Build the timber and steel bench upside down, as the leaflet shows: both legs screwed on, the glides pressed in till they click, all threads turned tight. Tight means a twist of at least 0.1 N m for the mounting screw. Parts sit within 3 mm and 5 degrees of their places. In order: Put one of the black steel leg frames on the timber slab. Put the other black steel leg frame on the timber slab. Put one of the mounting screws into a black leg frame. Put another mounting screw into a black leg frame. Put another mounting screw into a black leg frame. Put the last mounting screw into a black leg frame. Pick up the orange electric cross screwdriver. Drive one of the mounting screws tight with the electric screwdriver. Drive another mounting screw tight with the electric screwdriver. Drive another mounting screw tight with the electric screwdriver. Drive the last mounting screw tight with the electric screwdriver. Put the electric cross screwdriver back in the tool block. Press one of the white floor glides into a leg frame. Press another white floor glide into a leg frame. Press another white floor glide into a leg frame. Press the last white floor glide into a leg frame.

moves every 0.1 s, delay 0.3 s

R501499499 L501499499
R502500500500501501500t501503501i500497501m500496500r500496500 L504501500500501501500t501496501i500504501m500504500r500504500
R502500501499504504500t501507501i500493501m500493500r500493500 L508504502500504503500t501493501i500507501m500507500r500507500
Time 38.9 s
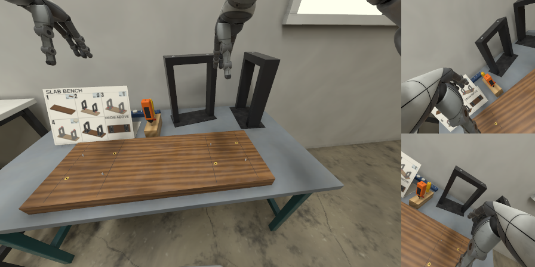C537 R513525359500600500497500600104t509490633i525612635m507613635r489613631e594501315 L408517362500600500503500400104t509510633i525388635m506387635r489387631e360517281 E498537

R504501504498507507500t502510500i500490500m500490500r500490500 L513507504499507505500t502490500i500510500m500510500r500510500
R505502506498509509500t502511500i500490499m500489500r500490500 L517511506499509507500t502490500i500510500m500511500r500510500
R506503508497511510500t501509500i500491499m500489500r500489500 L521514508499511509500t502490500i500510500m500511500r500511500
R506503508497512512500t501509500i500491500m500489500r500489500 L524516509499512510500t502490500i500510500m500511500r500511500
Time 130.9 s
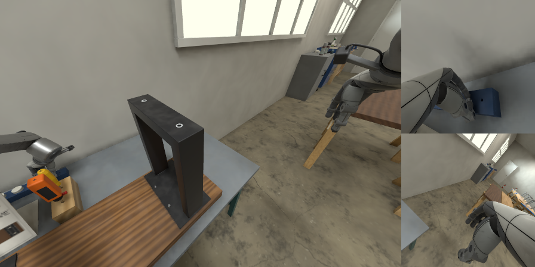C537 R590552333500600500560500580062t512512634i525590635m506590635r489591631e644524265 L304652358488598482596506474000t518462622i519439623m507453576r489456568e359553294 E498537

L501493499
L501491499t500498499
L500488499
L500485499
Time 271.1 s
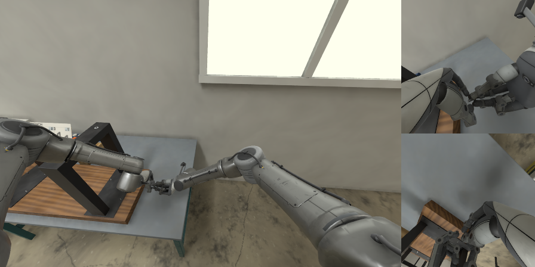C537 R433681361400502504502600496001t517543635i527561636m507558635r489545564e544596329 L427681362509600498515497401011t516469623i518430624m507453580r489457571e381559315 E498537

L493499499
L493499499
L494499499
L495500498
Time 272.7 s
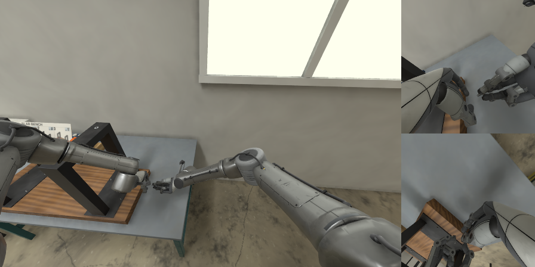C537 R434681363400507493506600506001t517543635i527561636m507558635r489545564e545600328 L421681361507600499520497402011t516469623i518430624m507453580r489457571e378558313 E498537

R503499504510489496500 L500496496500495502500
R502498505510489497500 L500495496499495502500
R504499505510488497500 L500495496499495503500
R505498505511488496500 L501496496500495503500
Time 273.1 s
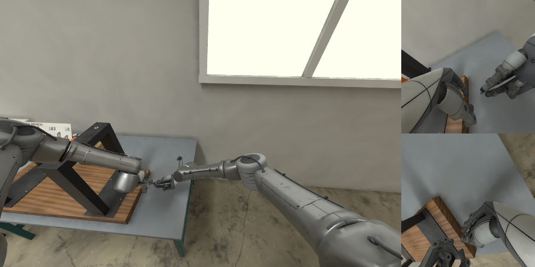C537 R435681364404514477509597523001t517543635i527561636m507558636r489545564e544601327 L421679360503600499527498404011t516469623i518430624m507453580r489457571e379558314 E498537

R504498505511489496500 L502496496500495502500
R504499504511489497500 L501496496500496502500
R505500504511489497500 L500496496500496502500
R505500504510488496500 L500496495499496502500
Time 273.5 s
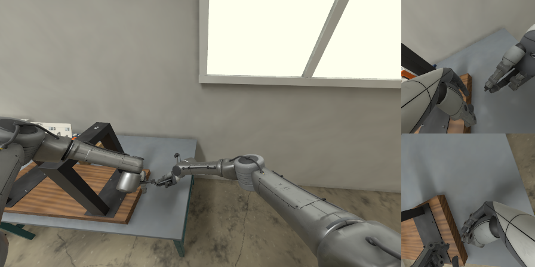C537 R436681367410524464508592539001t517543635i527561636m507558636r489545564e542601326 L421678358500600499535499406011t516469623i518430624m507453580r489457571e380558315 E498537

R505499505510488496500 L501497494499496502500
R506500504511489497500 L501497494500497503500
R506500504511489497500 L501497494500497502500
R507500504511489497500 L501497494500497502500
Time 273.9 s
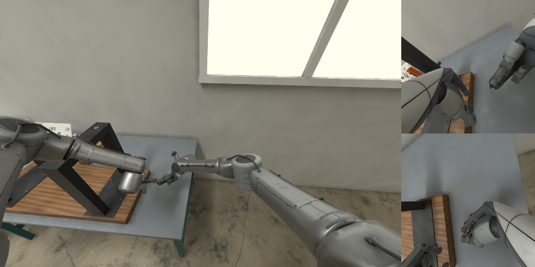C537 R438682369419535453505584554001t517543635i527561636m507558636r489545564e538601326 L420677357498600498540499409011t516469623i518430624m507453580r489457571e381557316 E498537

R507500504511489497500 L501498493500497502500
R507501504511489497500 L501499492499498502500
R507501503511488497500 L501499491499498502500
R507501502511488497500 L501499491500498501500
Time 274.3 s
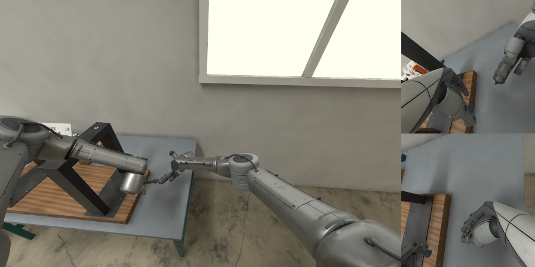C537 R441684371429546447498574567001t517543635i527561636m507558636r489545564e537600326 L420676354495600498545500411011t516469623i518430624m507453580r489457571e382558316 E498537

R507502501511489497500 L501500490500498501500
R507502501511489496500e495496501 L501500490500498501500e504501503
R507501500511489497500 L501500489500499502500
R507501499511489497500 L500500488500499502500
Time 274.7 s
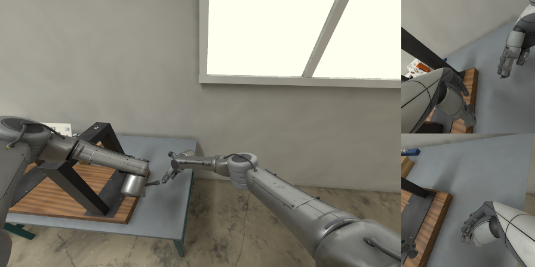C537 R444685373441558444489563577001t517543635i527561636m507558636r489545564e536600326 L420676351493600497547500412011t516469623i518430624m507453580r489457571e382559317 E498537

R506501499511489497500 L500502486
R505501498512489497500 L500502486500499501500
R503501496512490497500 L499503485
R502500495511490497500 L500504483499500501500
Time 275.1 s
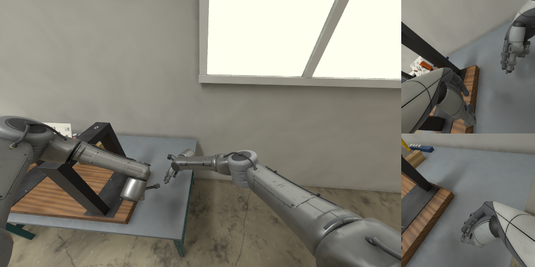C537 R447687373454570445478551583001t517543635i527561636m507558636r489545564e537597327 L420676346491600497549501413011t516469623i518430624m507453580r489457571e383559317 E498537

R501499494511489497500 L499504482499499502500
R500499493511489497500 L498504482500499502500
R498498492512490496500e498494502 L498504481500499502500
R496497491512490496500e498494502 L497505480
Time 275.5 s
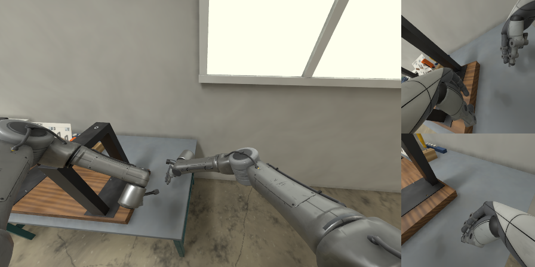C537 R448688373466581452466537586001t517543635i527561636m507558636r489545564e539596329 L419678340490599496550501413011t516469623i518430624m507453580r489457571e382562317 E498537

R494496490511490497500e498497501 L497505480500499502500
R493496489511490497500e498501499 L496505480500498502500
R492494488512490497500e497500499 L496505479500497502500
R490494486512490497500 L495505479500497503500
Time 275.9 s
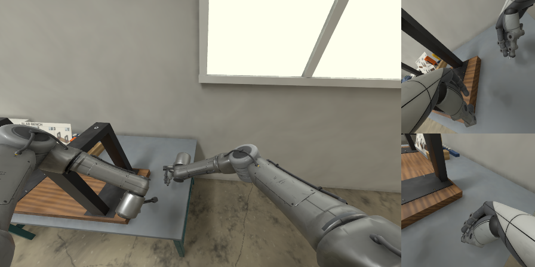C537 R447688370478590462455525586001t517543635i527561636m507558636r489545564e539593330 L418680332488599496551503414011t516469623i518430624m507453580r489457571e381565316 E498537

R488493486511489496500 L495505478499497503500
R487493486511489496500 L495505478499497503500
R485492486512490496500 L494504479500497503500
R485492485512491496500 L494504479500496503500
